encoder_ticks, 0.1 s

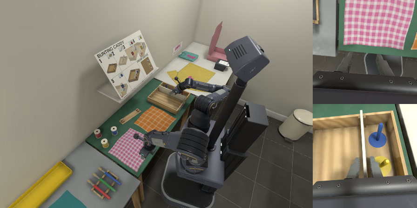R joints 119 86 98 128 -118 60 26, 342 -487 50, 62 -17 -76, -27 -96 0, 24. L joints 9 10 15 134 -41 32 23, 348 198 125, 20 -5 -98, -26 -97 0, 55. Torso joints 470. Base. Camera 167 640 1065, 19 -67 -72, -96 -29 2
3404,3025,3168,3501,701,2733,2348,24,2153,2167,2221,3570,1581,2415,2310,55,470,0,0,2048

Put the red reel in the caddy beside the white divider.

3403,3014,3179,3502,715,2736,2350,24,2153,2167,2221,3570,1581,2415,2310,55,470,0,0,2048
